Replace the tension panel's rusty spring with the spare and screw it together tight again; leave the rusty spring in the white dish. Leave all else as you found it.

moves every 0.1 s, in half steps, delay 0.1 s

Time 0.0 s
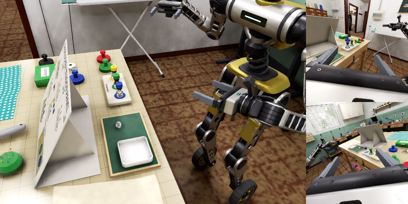C539 R516605539465507407407504535110e595641585 L546621415426507567567514573110e647648403

hold
B504500506
B513500521
B524501537
R496502495 B529501544
L500502497 B526501539
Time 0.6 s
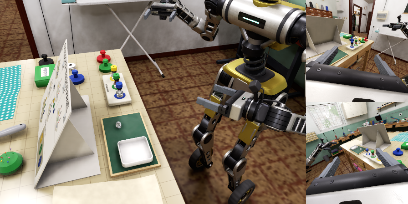C539 R507605526472507404404504528110e585641580 L546621405421507561561514578110e648648401

B515500524
L502498503
R504498505
hold
hold
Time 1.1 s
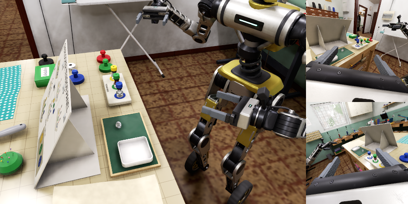C539 R501605516478507403403504522110e573641573 L548621398417507556556514581110e649648400

L499500498
hold
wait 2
R499502481498494494460
R496502461493486488460
R494502445490480483460
